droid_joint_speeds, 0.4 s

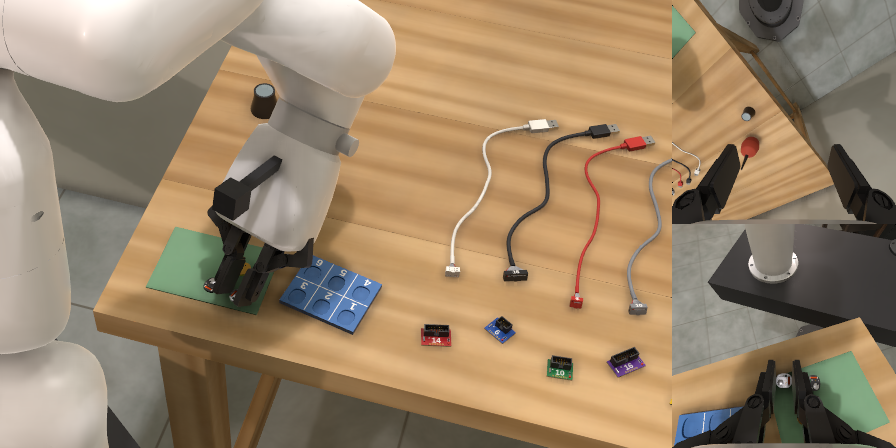R joints 56 17 -37 125 9 86 175, 323 -220 41, -67 -21 -71, -30 95 0, 17. L joints 30 -2 1 111 0 71 -149, 462 90 215, 0 0 -100, 0 100 0, 89. Camera -52 -792 925, 42 49 -76, 78 -63 3

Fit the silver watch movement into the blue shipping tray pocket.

[0.05, -0.02, 0.05, -0.06, -0.18, 0.05, -0.13, 0.81, 0.00, 0.00, 0.00, 0.00, 0.00, 0.00, 0.00, 0.00]
